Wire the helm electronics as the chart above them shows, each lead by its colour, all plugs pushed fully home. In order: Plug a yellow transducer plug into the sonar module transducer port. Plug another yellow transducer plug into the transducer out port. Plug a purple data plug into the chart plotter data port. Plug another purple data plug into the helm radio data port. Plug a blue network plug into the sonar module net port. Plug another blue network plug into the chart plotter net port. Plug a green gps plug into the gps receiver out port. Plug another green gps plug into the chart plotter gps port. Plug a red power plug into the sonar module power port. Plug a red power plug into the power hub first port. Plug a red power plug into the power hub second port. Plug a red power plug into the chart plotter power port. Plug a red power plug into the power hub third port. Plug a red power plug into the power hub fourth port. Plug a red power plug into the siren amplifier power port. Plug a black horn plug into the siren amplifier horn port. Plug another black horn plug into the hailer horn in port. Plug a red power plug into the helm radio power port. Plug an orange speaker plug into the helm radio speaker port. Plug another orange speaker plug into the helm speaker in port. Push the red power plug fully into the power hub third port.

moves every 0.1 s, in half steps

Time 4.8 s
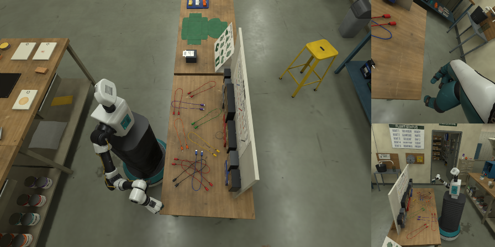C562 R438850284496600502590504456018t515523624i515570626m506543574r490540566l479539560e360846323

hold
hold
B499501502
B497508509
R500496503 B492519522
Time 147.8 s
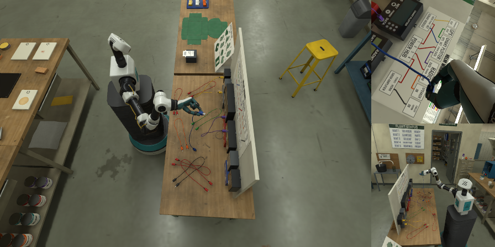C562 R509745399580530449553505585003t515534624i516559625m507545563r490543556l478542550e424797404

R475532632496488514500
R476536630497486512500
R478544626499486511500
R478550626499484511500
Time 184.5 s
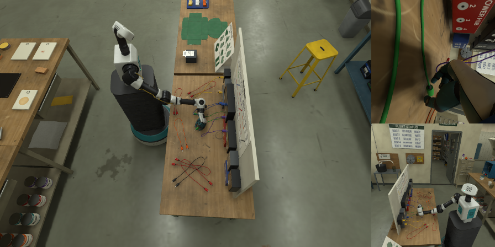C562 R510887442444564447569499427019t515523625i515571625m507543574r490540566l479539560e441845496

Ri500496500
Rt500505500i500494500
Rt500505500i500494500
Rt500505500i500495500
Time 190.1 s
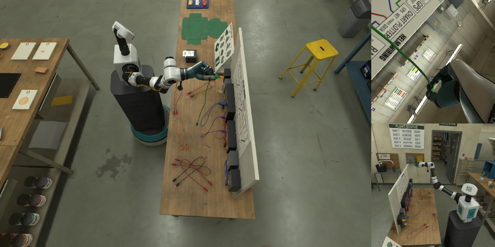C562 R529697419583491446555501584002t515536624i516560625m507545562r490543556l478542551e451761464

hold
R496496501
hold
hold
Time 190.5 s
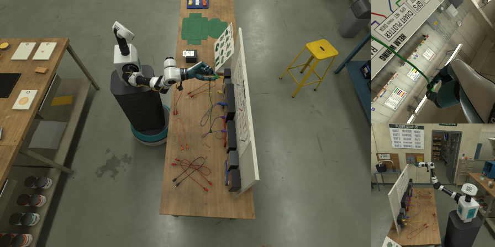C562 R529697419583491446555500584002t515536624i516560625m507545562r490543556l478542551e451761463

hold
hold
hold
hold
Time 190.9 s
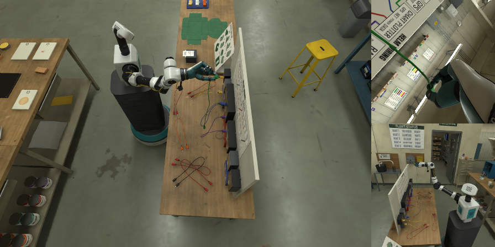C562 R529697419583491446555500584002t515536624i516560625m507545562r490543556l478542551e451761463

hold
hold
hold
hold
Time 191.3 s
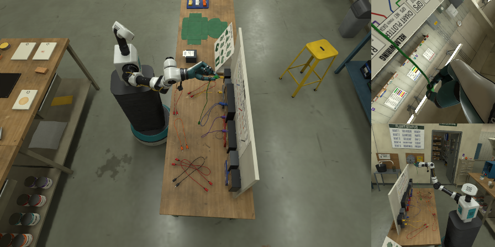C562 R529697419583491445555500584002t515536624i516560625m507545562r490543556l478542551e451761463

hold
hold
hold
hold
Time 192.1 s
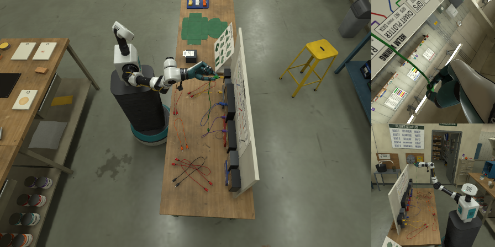C562 R529697419583491446555500584002t515536624i516560625m507545562r490543556l478542551e451761463

Rt504533484i507466482
hold
hold
hold
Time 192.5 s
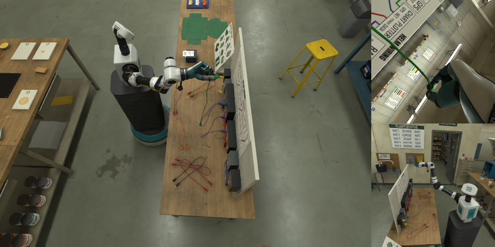C562 R529697419583491446555500584002t515536624i516560625m507545562r490543556l478542551e451761463

hold
hold
hold
hold
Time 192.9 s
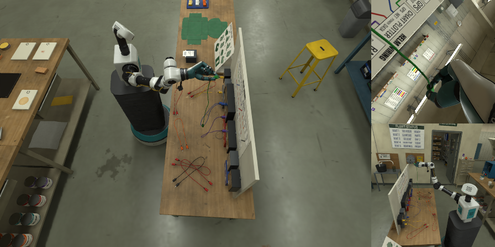C562 R529697419583491446555500584002t515536624i516560625m507545562r490543556l478542551e451761463

hold
hold
hold
hold
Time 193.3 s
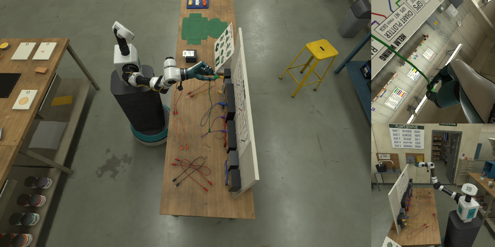C562 R529697419583491445555500584002t515536624i516560625m507545562r490543556l478542551e451761463

hold
hold
hold
hold
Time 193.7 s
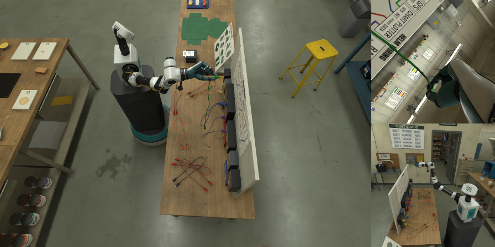C562 R529697419583491445555500584002t515536624i516560625m507545562r490543556l478542551e451761463

hold
hold
hold
hold
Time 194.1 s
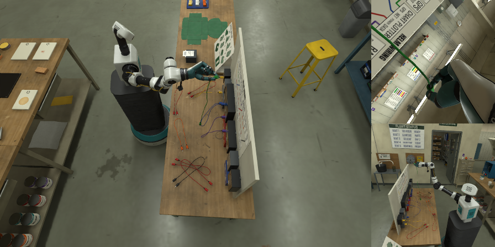C562 R529697419583491445555500584002t515536624i516560625m507545562r490543556l478542551e451761463

hold
hold
hold
hold
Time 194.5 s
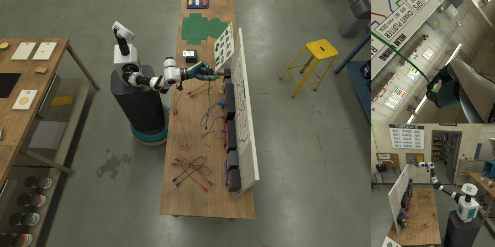C562 R529697419583491445555500584002t515536624i516560625m507545562r490543556l478542551e451761463

hold
hold
hold
hold
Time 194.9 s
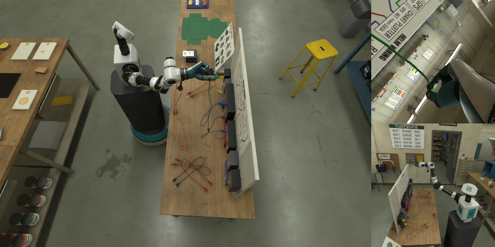C562 R529697419583491445555500584002t515536624i516560625m507545562r490543556l478542551e451761463

hold
hold
hold
hold
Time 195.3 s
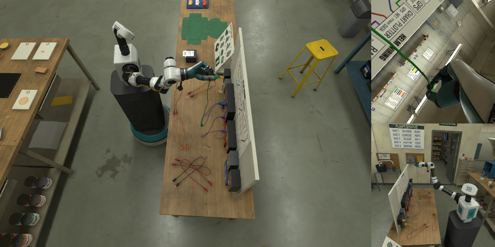C562 R529697419583491445555500584002t515536624i516560625m507545562r490543556l478542551e451761463

hold
hold
hold
hold
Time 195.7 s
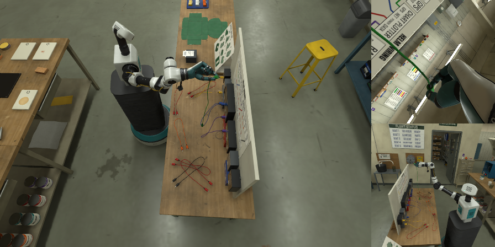C562 R529697419583491445555500584002t515536624i516560625m507545562r490543556l478542551e451761463

R492494509503500503500
R485494517505500506500
R480492523506500511500
R479492525506500511500
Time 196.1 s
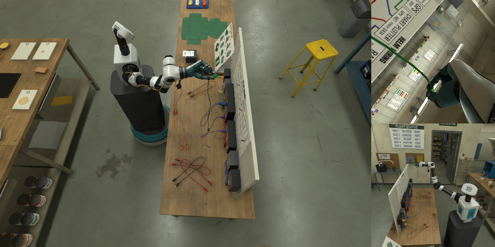C562 R527697421584496445555500584002t515536624i516560625m507545562r490543556l478542551e451760465

R479492522507500512500
R479496522509500511500
R478494523507500512500
R479494525507500512500
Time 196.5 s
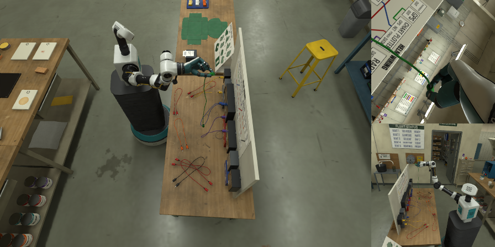C562 R524697425584505445555500584002t515536624i516560625m507545562r490543556l478542551e451757467

R479492525507500512500
R480494526509500511500
R479494525509500511500
R480494523506500511500
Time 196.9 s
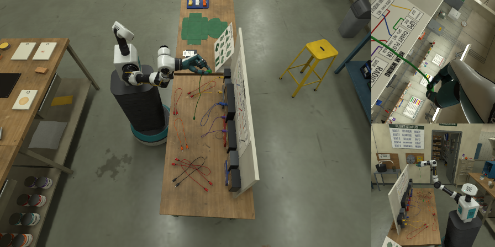C562 R520697429583515446555500584002t515536624i516560625m507545562r490543556l478542551e451753470

R479494522506500511500
R480498523508500509500
R481510521508502509500
R485528517506502508500
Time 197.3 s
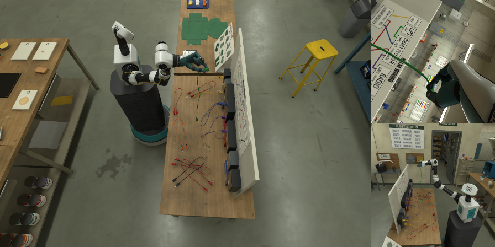C562 R517698433581523447555500584002t515536624i516560625m507545562r490543556l478542551e451752472

R490562510
R495592504
R497612500
R497616500
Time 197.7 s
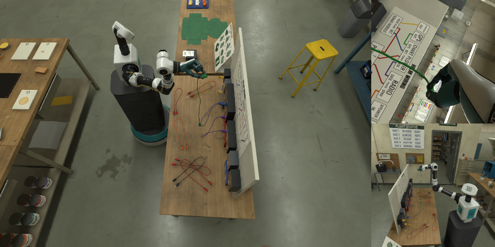C562 R516711435580525446556499583002t515536624i516560625m507545562r490543556l478542551e454772464

R495608504
R497592505500498503500
R497560505
R497534505
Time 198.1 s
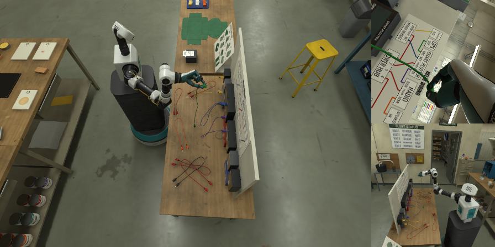C562 R516734434580526446555500583002t515536624i516560625m507545562r490543556l478542551e446793450

R497518505
R498514504
R498512501
R498510501
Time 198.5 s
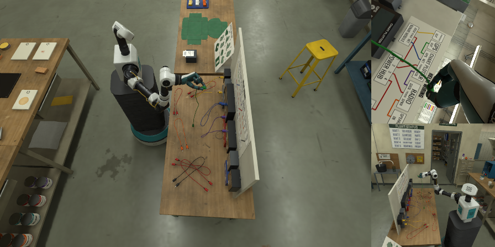C562 R516738435580526447555500583002t515536624i516560625m507545562r490543556l478542551e442796447

R497510503
R497510503
R497510503
R497508503
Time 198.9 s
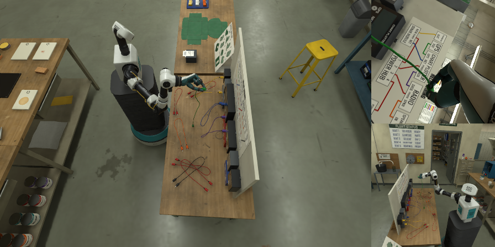C562 R516741435580526447555500583002t515536624i516560625m507545562r490543556l478542551e439798444

R497506503
R497504503
hold
hold
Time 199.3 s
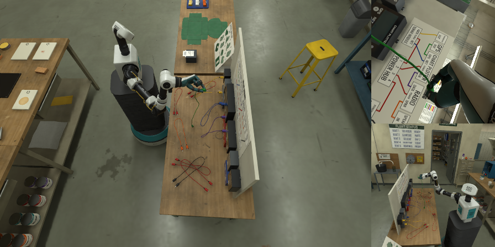C562 R516742435580526447555500583002t515536624i516560625m507545562r490543556l478542551e437799442

hold
hold
hold
R498494504
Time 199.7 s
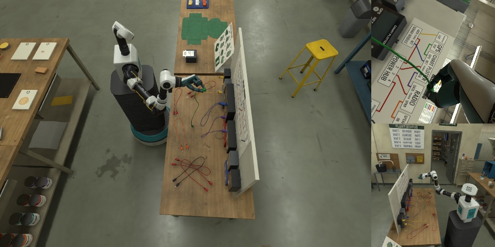C562 R516742435581526447555500583002t515536624i516560625m507545562r490543556l478542551e437799442

hold
hold
R498496504
hold
hold
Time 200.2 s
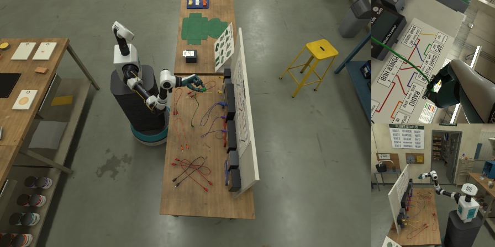C562 R516742435581526447555500584002t515536624i516560625m507545562r490543556l478542551e437799442

hold
hold
hold
R490504542500494503500
R483514581499490506500
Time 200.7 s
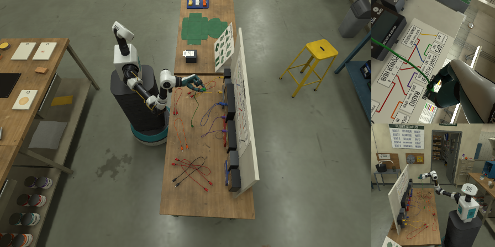C562 R516742435581526447555500584002t515536624i516560625m507545562r490543556l478542551e437800443

R475522615501484507500
R473526627501482507500
R474532631501480507500
R476536630502480509500
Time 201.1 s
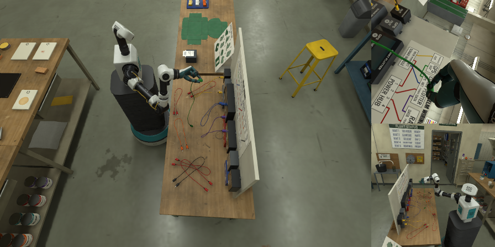C562 R511749461585530457544503590002t515536624i516560625m507545562r490543556l478542551e442805449

R477542628503478507500
R481548623503478507500
R487558618505476509500
R493566613506476511500
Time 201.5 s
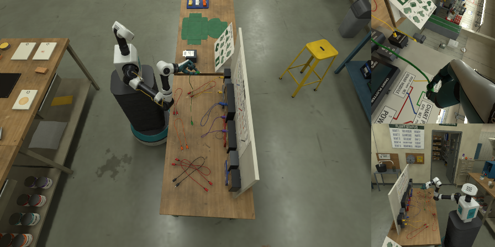C562 R508759486589536471530502595002t515536624i516560625m507545562r490543556l478542551e450815464

R501578607507476512500
R510586599507478512500
R523592589507478512500
R535596582507480512500
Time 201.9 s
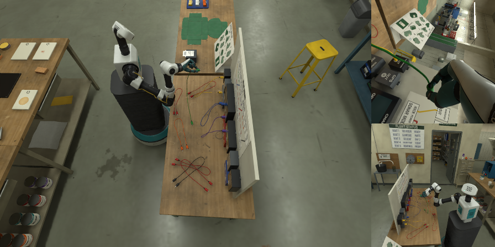C562 R510777506589544487514499599002t515536624i516560625m507545562r490543556l478542551e451829482

R548598566506484513500
R559602555504486515500
R570604539503490513500
R576604524502492512500
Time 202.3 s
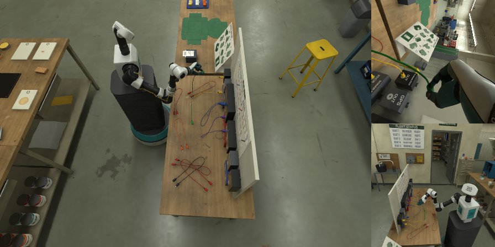C562 R522798518585553498505497600002t515536624i516560625m507545562r490543556l478542551e446840496

R577604510500496513500
R577606497499498511500
R575608488498500510500t506533484
R572606481496502508500
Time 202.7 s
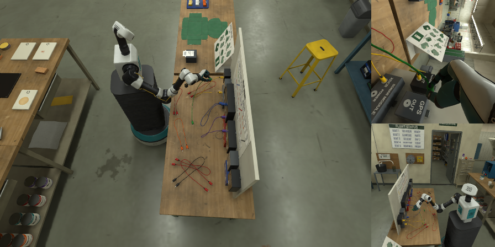C562 R538821518580560499503498600002t515536624i516560625m507545562r490543556l478542551e443843497

R565592479495502507500
R558574479497502505500
R551544487
R545522492
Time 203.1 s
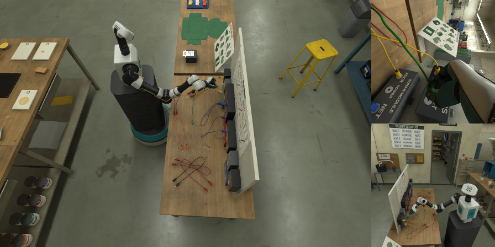C562 R550838514577564498503500600002t516535624i516560625m507545562r490543556l478542551e445842497

R534506498
R523502500
R511498501
hold
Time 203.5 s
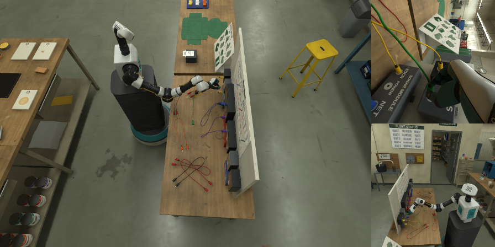C562 R556839514577563497504500600002t516535624i516560625m507545562r490543556l478542551e448838498

hold
hold
hold
hold
